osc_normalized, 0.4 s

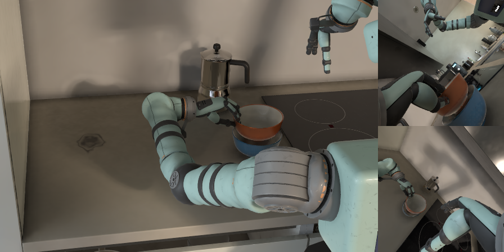R 400 52 1253, 0 0 -100, 100 0 0, 81, tips 13 -10 103, 18 89 104, 3 90 105. L 563 184 1012, 1 -75 -67, 0 67 -75, 0, tips 13 -32 103, 19 -44 105, 3 -45 105. Camera -794 590 1820, 84 -18 -50, -19 -98 3

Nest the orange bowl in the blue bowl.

[0.005, 0.004, 0.054, 0.000, 0.000, 0.000, -1.00, 0.000, 0.000, 0.000, 0.000, 0.000, 0.000, 0.000, 0.000, 0.000, -0.002, 0.004, 0.011, 0.000, 0.000, 0.000, 1.00, -0.006, 0.007, 0.006, 0.004, 0.006, -0.001, 0.000, 0.000, 0.000]
